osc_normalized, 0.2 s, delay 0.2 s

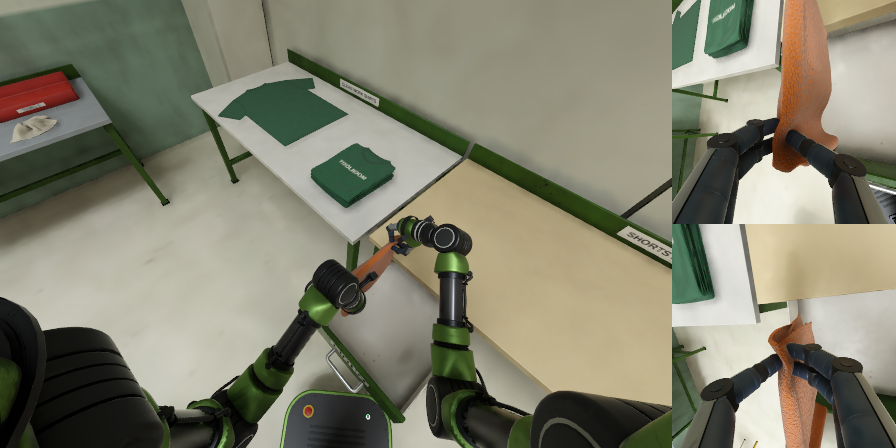R 594 -145 1004, 28 24 -93, -65 -66 -37, 4, tips 0 -10 142, 12 10 145, -12 13 145. L 439 3 1003, 62 9 -78, -59 -60 -54, 4, tips 0 10 143, 12 -11 147, -12 -11 146. Base. Head 4 53. Camera 107 5 1727, 60 5 -80, 8 -100 0

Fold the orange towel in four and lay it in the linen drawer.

[0.002, 0.007, -0.109, 0.006, -0.005, 0.000, 1.00, 0.000, 0.000, 0.000, 0.000, 0.000, 0.000, 0.000, 0.000, 0.000, -0.001, 0.009, -0.111, 0.000, 0.017, 0.004, 1.00, 0.000, 0.000, 0.000, 0.000, 0.000, 0.000, 0.000, 0.000, 0.000, 0.000, 0.000, 0.000, 0.000, 0.000]
